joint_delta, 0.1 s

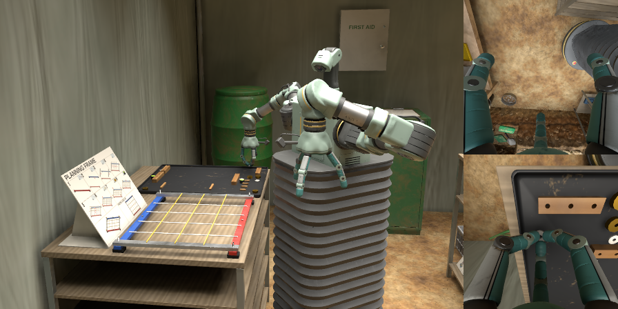R joints 73 128 -111 87 -94 67 89, -14 -717 48, 0 0 -100, 90 43 0, 7, tips 0 -11 146, 10 6 146, -10 6 146. L joints 119 72 -91 107 -132 147 -110, 383 415 328, 0 0 -100, 0 -100 0, 142, tips 0 82 147, 71 -41 147, -71 -41 147. Torso joints 358. Base. Camera 1114 1446 743, -41 -87 -26, -90 43 -2

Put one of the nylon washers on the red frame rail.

R451521566516513538480493t500508496i490494494m511494494 B500500500
